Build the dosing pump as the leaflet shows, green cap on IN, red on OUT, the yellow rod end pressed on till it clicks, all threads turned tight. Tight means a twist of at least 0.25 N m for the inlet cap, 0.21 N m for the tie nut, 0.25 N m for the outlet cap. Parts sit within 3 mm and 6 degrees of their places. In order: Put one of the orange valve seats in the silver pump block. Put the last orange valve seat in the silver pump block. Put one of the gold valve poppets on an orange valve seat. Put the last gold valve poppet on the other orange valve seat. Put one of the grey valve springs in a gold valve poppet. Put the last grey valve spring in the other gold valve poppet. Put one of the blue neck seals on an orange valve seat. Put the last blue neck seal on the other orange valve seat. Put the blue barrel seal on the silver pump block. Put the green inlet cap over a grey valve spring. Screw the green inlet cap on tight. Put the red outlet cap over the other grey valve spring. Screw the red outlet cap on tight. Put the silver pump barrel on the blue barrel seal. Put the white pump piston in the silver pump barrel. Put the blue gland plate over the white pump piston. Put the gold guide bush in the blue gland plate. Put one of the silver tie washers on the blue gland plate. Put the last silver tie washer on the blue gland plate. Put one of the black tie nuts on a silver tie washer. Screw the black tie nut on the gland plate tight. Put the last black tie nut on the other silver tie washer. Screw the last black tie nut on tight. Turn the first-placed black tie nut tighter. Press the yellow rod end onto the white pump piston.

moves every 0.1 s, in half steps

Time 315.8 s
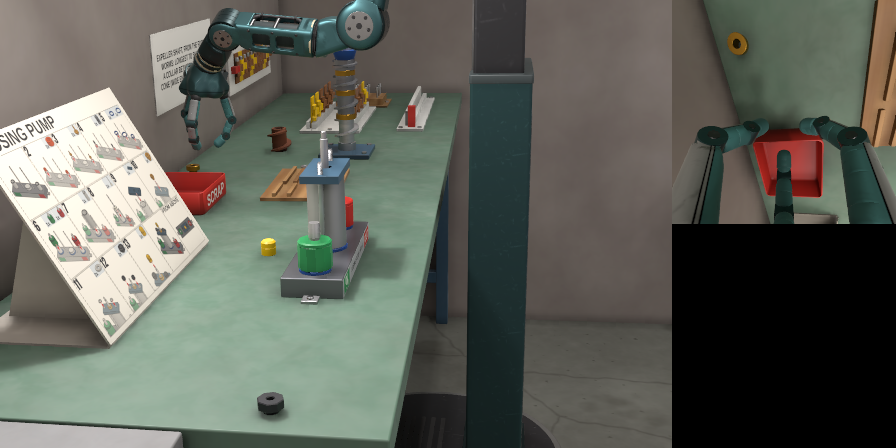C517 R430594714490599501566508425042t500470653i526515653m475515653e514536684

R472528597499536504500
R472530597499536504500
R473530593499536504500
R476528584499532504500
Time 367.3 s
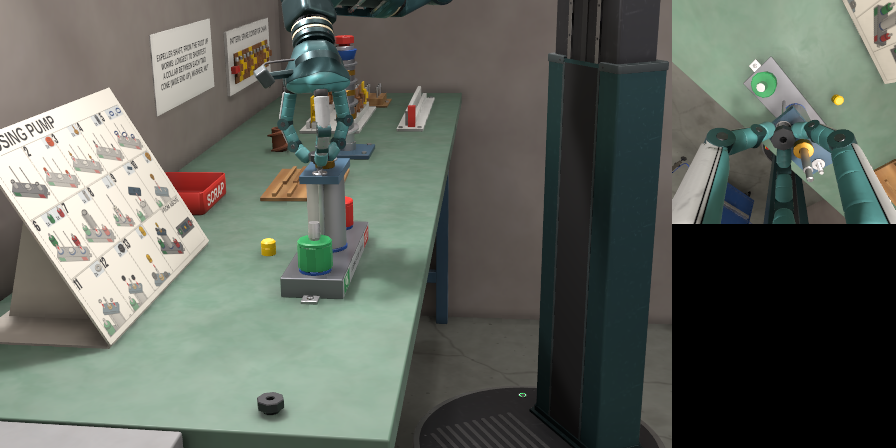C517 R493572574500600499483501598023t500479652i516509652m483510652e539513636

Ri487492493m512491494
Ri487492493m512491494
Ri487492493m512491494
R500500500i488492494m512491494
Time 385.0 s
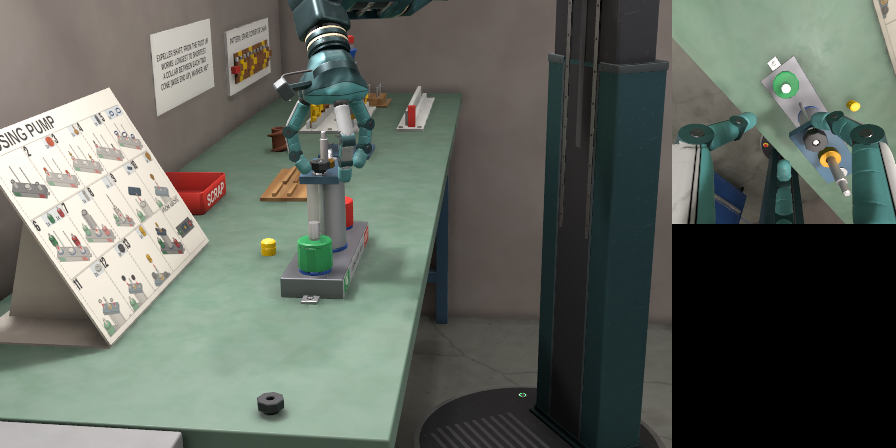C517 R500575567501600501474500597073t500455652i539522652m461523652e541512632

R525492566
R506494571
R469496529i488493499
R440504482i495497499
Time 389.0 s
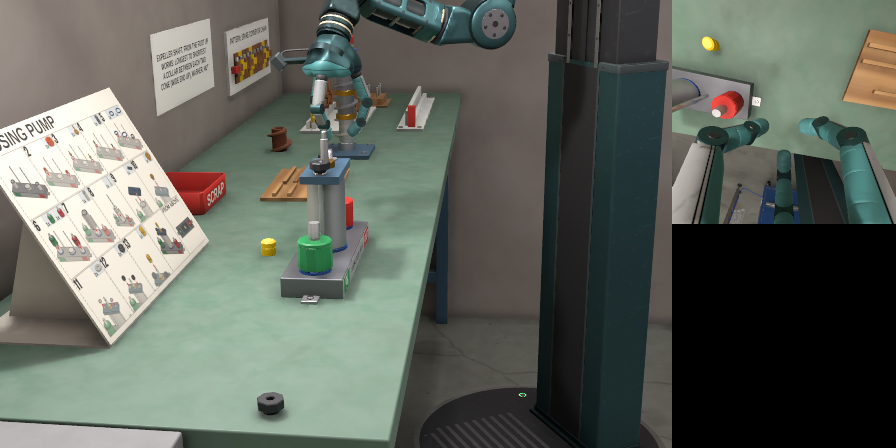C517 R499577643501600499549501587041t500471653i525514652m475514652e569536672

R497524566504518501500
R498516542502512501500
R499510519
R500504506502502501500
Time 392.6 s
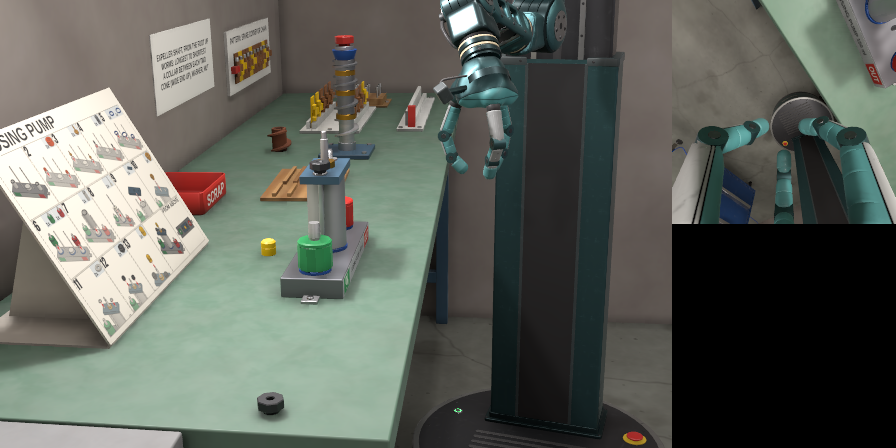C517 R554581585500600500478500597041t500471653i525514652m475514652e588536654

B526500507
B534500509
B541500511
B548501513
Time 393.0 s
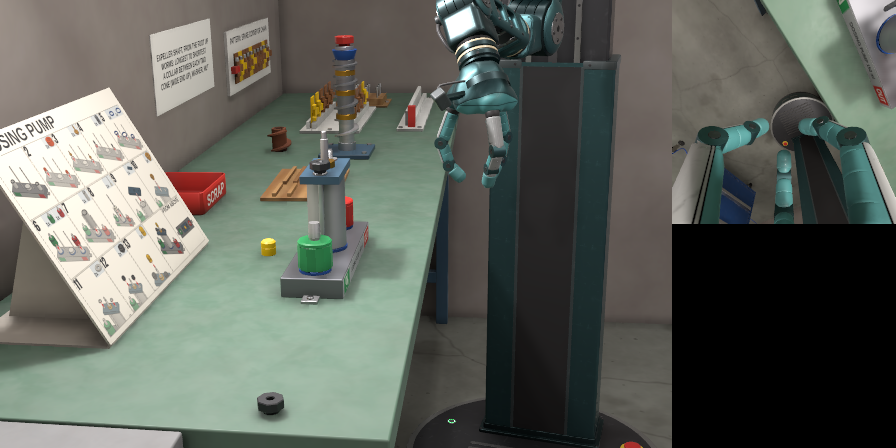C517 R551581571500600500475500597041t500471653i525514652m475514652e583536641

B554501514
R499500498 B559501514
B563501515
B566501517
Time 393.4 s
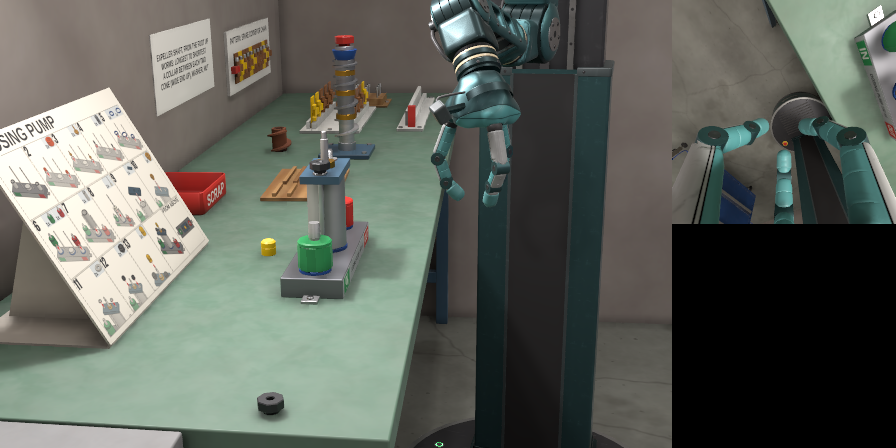C517 R547581545500600500471500596041t500471653i525514652m475514652e576536616

B569501517
B570501517
B571501518
B570501518
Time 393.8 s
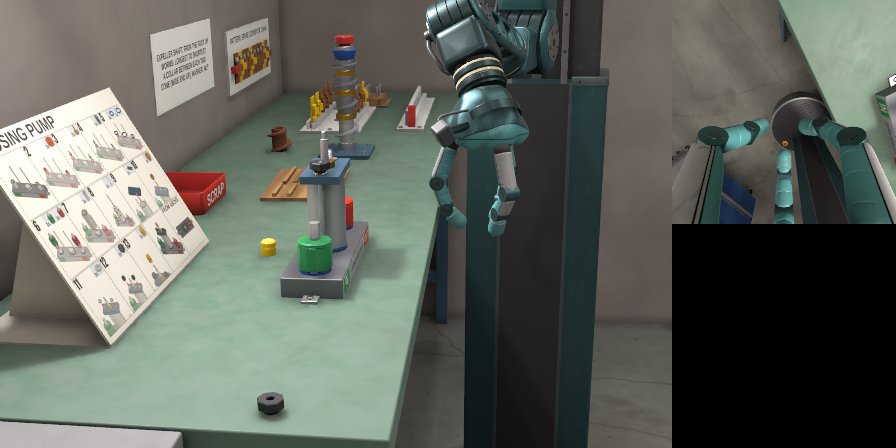C517 R544581514500600500466500594041t500471653i525514652m475514652e569536587

B569501518
B567501517
B563501516
B558501515
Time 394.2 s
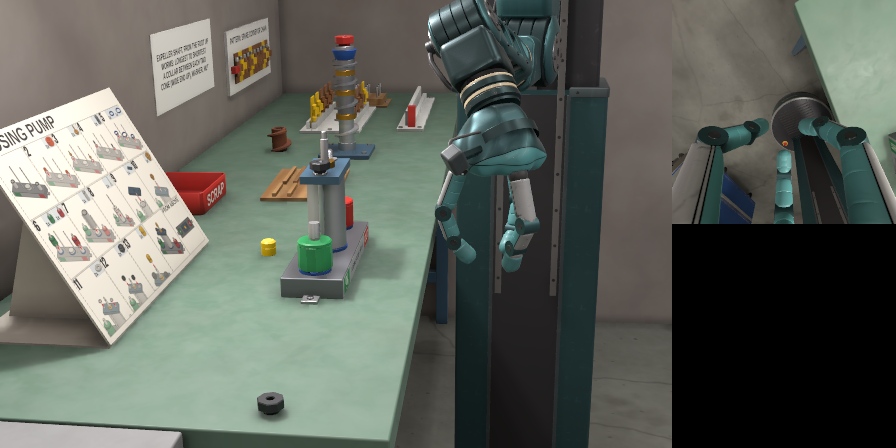C517 R542581483500600500461500592041t500471653i525514652m475514652e564536558

B552501513
B547501511
B540501509
B533500507
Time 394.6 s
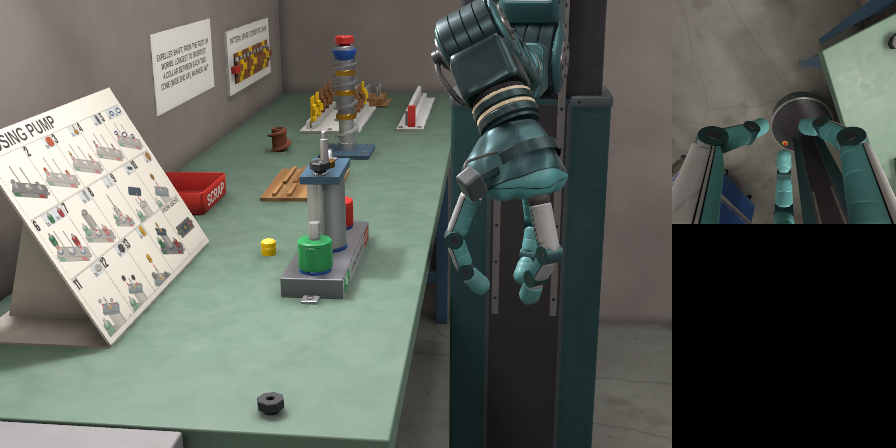C517 R542581462500600501457499590041t500471653i525514652m475514652e561536537

B525500505
B517500505
B508500504
hold
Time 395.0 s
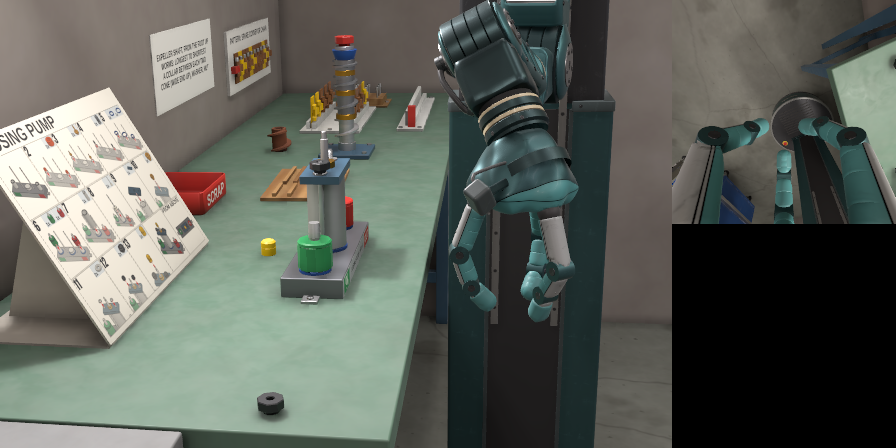C517 R542581453500600501456499590041t500471653i525514652m475514652e560536529

hold
hold
hold
hold
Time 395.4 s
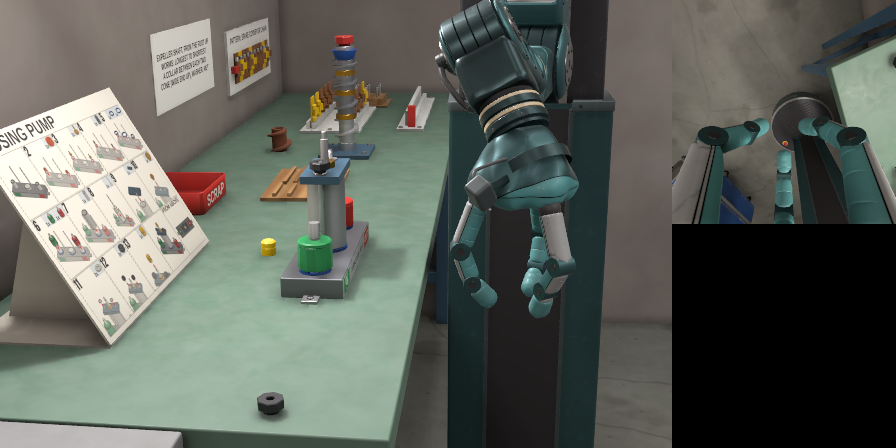C517 R542581454500600500456500590041t500471653i525514652m475514652e560536529

R486510500500506500500
R470518506500514500500
R449528512502522500500
R431536516502528500500
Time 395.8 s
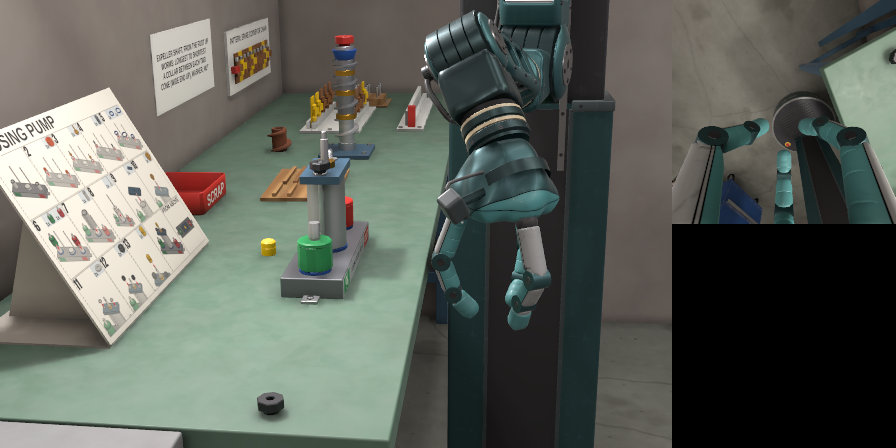C517 R536585455500600501465499594041t500471653i525514652m475514652e559536530

R417538516500532502500
R411536517500536502500
R410528519500536502500
R408522521500536502500
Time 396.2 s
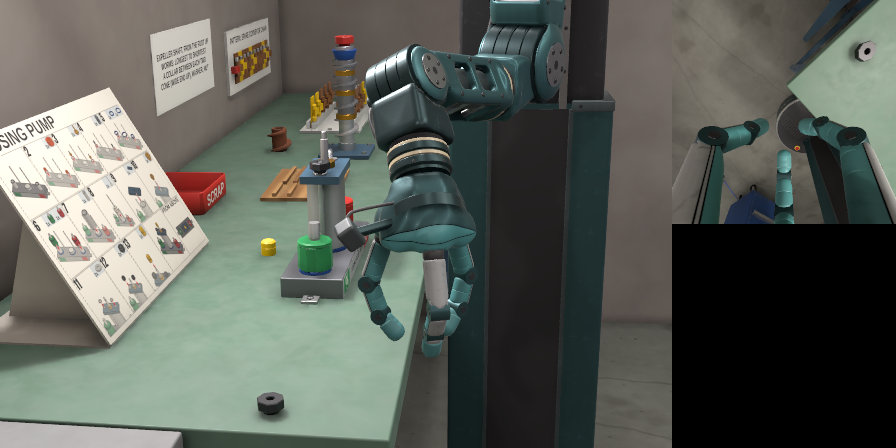C517 R518592459500600501490499600041t500471653i525514652m475514652e556536528

R406518523500536502500
R408518523498536502500
R408522523498536502500
R410530523500534502500
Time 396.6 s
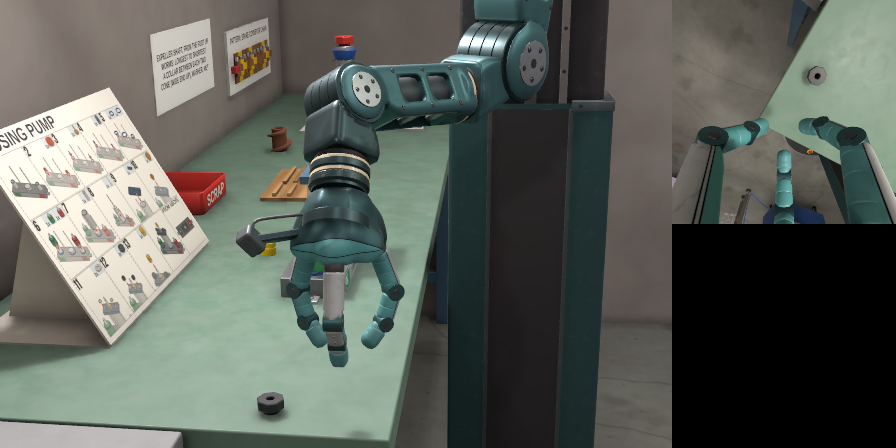C517 R497597464500600500518500598041t500471653i525514652m475514652e549535525

R418536520500532502500
R426536519500532502500
R443530515500524500500
R463520510500516500500
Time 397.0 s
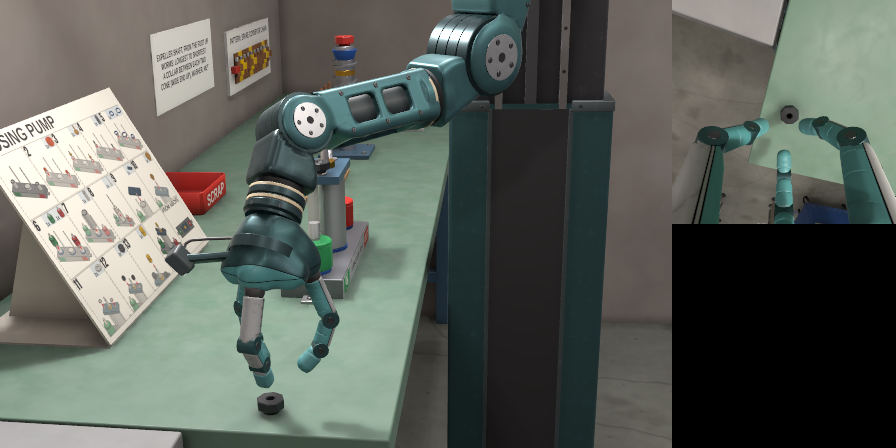C517 R481604468501600501539499592041t500471653i525514652m475514652e540532522

R482510504500508502500
hold
hold
hold
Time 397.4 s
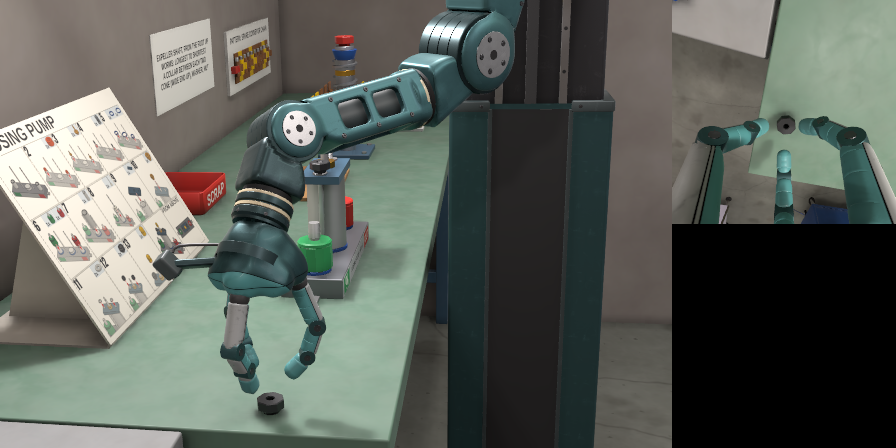C517 R479606469500600501542499591041t500471653i525514652m475514652e539531521

R502512504
R505524505
R507534505
R504536503
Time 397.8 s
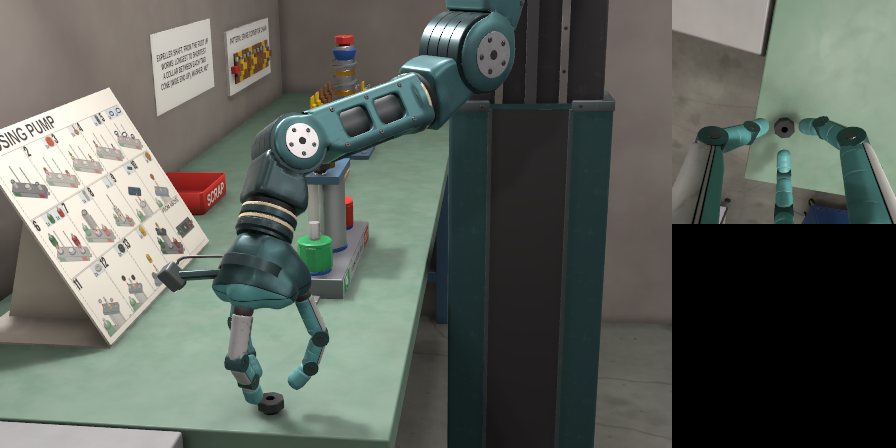C517 R480610470500600501542499591041t500471653i525514652m475514652e539531521

R502530502
R500522500
hold
hold
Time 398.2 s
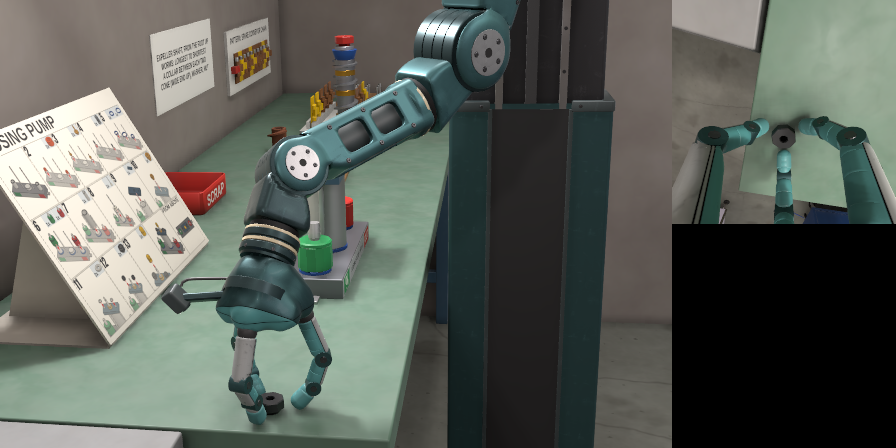C517 R480615470500600501542499591041t500471653i525514652m475514652e537531520

hold
hold
Rt500505500i496498500m504498500
hold
Rt500505500i496497500m504498500
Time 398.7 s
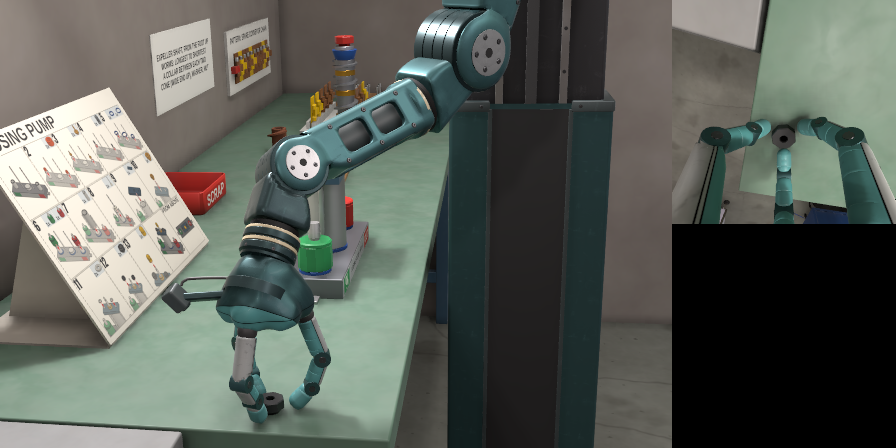C517 R480615470500600501542499591035t500474653i523513653m477513652e537531520

Rt500505500i496497500m504498500
Rt500505500i496497500m504498500
Rt500505500i496497500m504498500
Rt500506500i495497500m504498500
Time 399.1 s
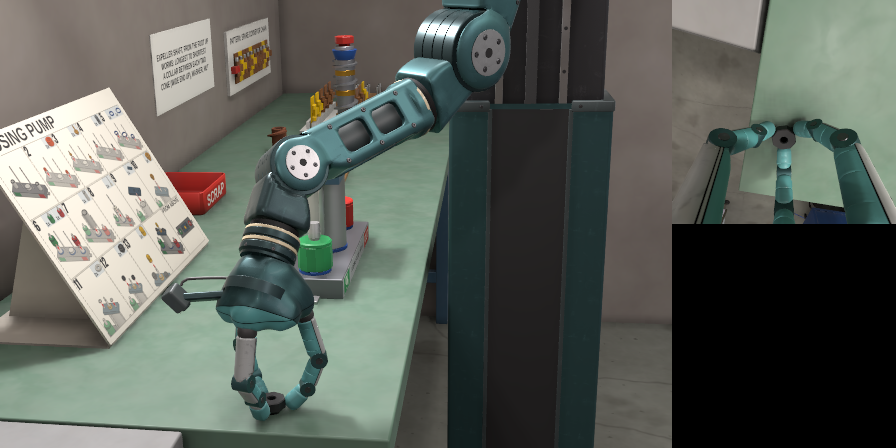C517 R480615470500600501542499591026t500479653i519511653m481511653e537531520

Rt500503498i496498498m503498498
Rt500507496i491495495m509495495
Rt500510494i486492492m514492492
R500492500t500511495
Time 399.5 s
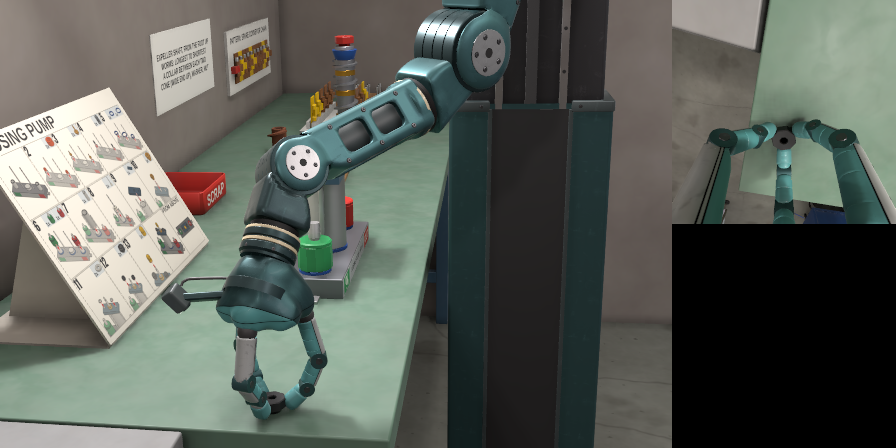C517 R480615470500600501542499591023t500481652i517510652m482510652e537531520

R500478500m513493494
R500460500
R500442500
R500440500
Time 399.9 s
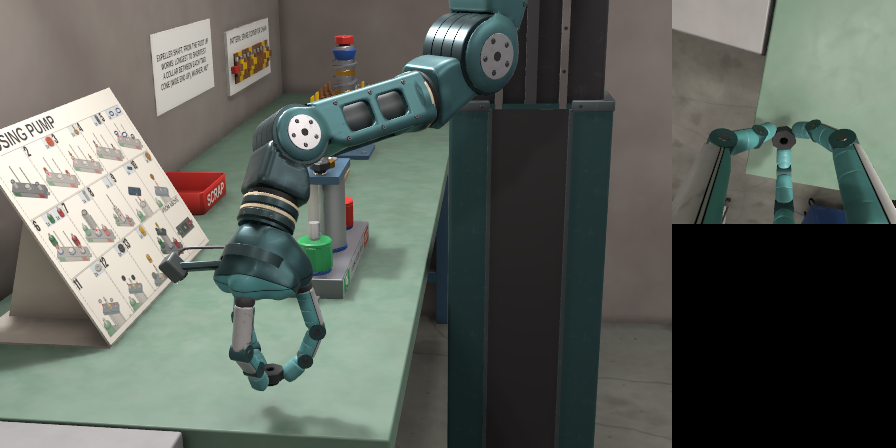C517 R480605470500600500542500591023t500481652i517510652m482510652e540532522

R500454500
R500472500
hold
hold
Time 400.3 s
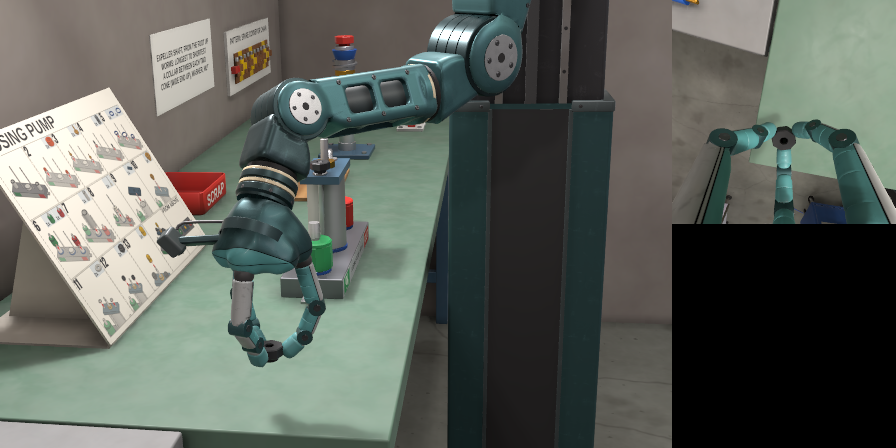C517 R480600470500600501542500591023t500481652i517510652m482510652e541533523

hold
hold
B499500499
B492500492
B479500477
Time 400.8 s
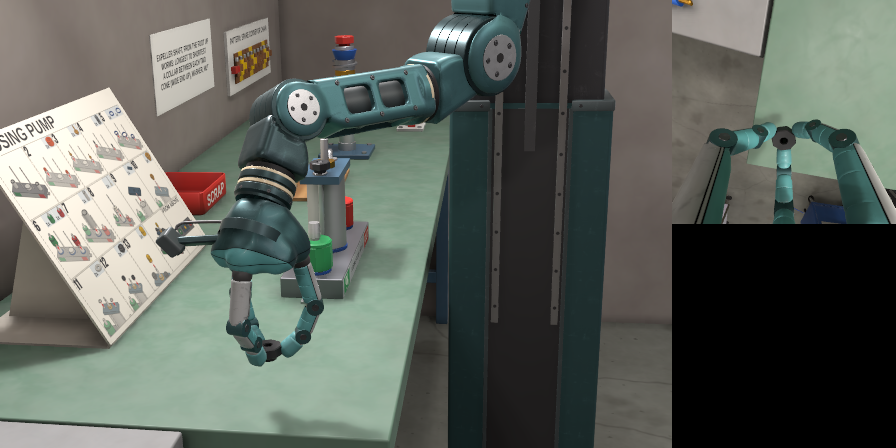C517 R479600473500600501543499590023t500481652i517510652m482510652e541532524

R499498504 B465501461
B453502447
R501494514 B445503439
R502496510498502500500 B441504435
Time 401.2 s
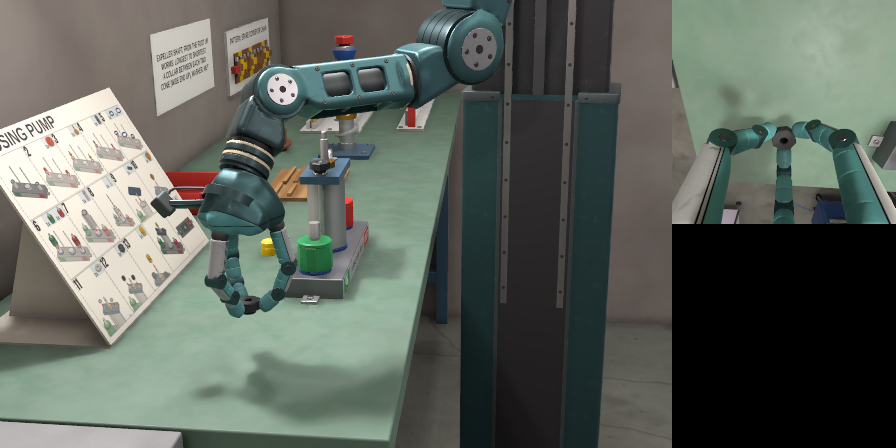C517 R471600510500600501558499582023t500481652i517510652m482510652e540532547

R502498501 B441504435
B444503441
B452502450
B464502460
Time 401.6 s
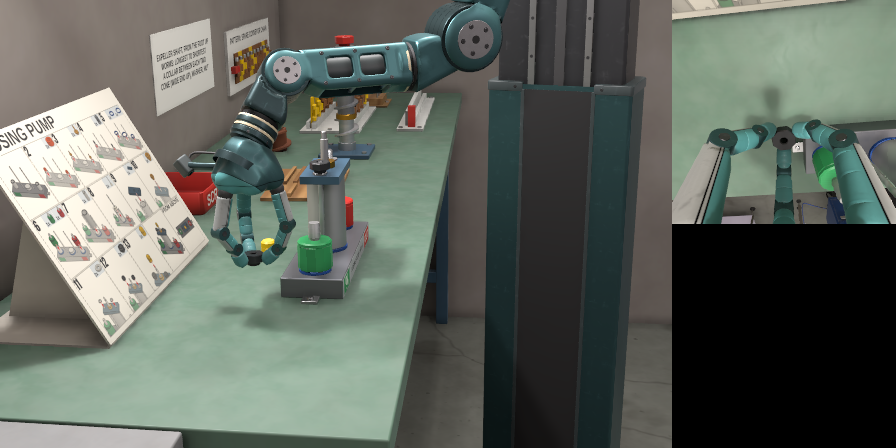C517 R470600549500600500571500570023t500481652i517510652m482510652e545533575

B477501474
hold
R497504490502498499500
hold
